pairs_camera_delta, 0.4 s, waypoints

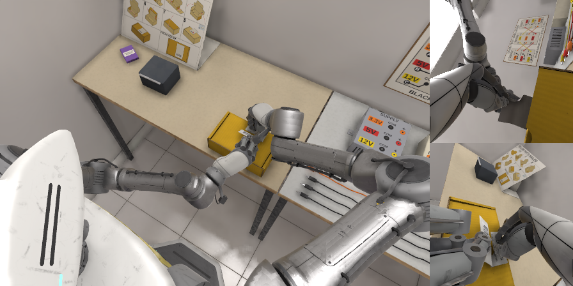R 139 -48 1010, 2 44 90, -39 -82 41, 11, tips 16 37 134, 24 64 136, 6 65 135, -11 65 131. L 110 -7 937, 35 -66 66, -69 29 66, 0, tips 18 -46 134, 25 -56 135, 7 -51 134, -11 -47 60. Base. Camera 1751, -2 -48 -88

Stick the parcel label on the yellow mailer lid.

R: position x=+0 y=+3 z=+6 rotation rx=+0.1 ry=-0.1 rz=+0.1 grip=+2 thumb thumb_x=+0 thumb_y=-2 thumb_z=+1 index index_x=+0 index_y=+0 index_z=+0 middle middle_x=+0 middle_y=+0 middle_z=+0 | L: position x=+1 y=+1 z=+1 rotation rx=-0.1 ry=+0.0 rz=-0.1 thumb thumb_x=+0 thumb_y=+2 thumb_z=+0 index index_x=+1 index_y=-2 index_z=+0 middle middle_x=+0 middle_y=-3 middle_z=+0 ring ring_x=+0 ring_y=+0 ring_z=+0 | base forward=+0 left=+0 turn_left=+0.0
